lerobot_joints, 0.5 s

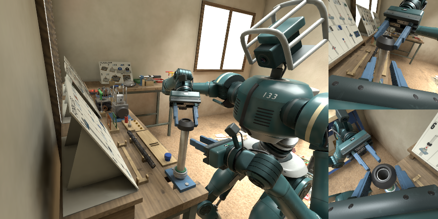R joints 81 44 -63 123 -92 61 9, 414 -13 247, 26 72 -65, 94 -35 0, 57. L joints 18 21 -7 124 -89 72 -37, 401 54 210, 18 -97 -14, -98 -18 0, 35. Torso joints 308. Base. Camera 722 462 488, -40 -86 -33, -91 40 7
{"right_j1.pos": 80.6, "right_j2.pos": 44.2, "right_j3.pos": -63.1, "right_j4.pos": 123.2, "right_j5.pos": -91.9, "right_j6.pos": 61.4, "right_j7.pos": 9.3, "right_grip.pos": 52, "left_j1.pos": 18.2, "left_j2.pos": 21.3, "left_j3.pos": -6.7, "left_j4.pos": 123.9, "left_j5.pos": -88.9, "left_j6.pos": 72.5, "left_j7.pos": -36.9, "left_grip.pos": 32, "t1.pos": 308.1, "forward.pos": 0.0, "left.pos": 0.0, "turn_left.pos": 0.0}

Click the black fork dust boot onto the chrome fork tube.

{"right_j1.pos": 70.6, "right_j2.pos": 46.2, "right_j3.pos": -68.1, "right_j4.pos": 125.2, "right_j5.pos": -102.1, "right_j6.pos": 54.3, "right_j7.pos": 7.2, "right_grip.pos": 44, "left_j1.pos": 18.2, "left_j2.pos": 21.4, "left_j3.pos": -6.7, "left_j4.pos": 123.9, "left_j5.pos": -88.8, "left_j6.pos": 72.5, "left_j7.pos": -36.9, "left_grip.pos": 32, "t1.pos": 308.1, "forward.pos": 0.0, "left.pos": -0.1, "turn_left.pos": 0.0}
